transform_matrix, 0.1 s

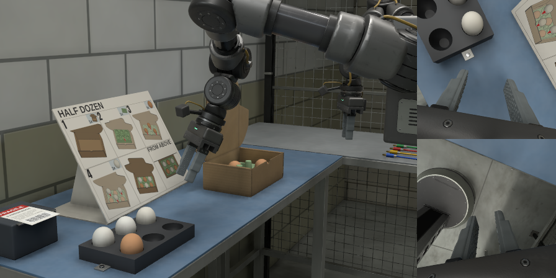R 375 -253 980, 3 2 -100, 63 -78 0, 25. L 533 354 967, 25 37 -90, 84 -55 1, 53. Base. Camera -229 1340 1308, 57 -80 -20, -82 -58 0
right matrix: 0.776 0.631 0.029 0.375 0.630 -0.776 0.019 -0.253 0.035 0.004 -0.999 0.980; gripper: 0.025
left matrix: 0.486 0.837 0.251 0.533 0.752 -0.547 0.367 0.354 0.445 0.010 -0.896 0.967; gripper: 0.053
base: 0.000 0.000 0.000

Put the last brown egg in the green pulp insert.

left matrix: 0.373 0.908 0.189 0.520 0.813 -0.418 0.406 0.412 0.448 0.002 -0.894 0.965
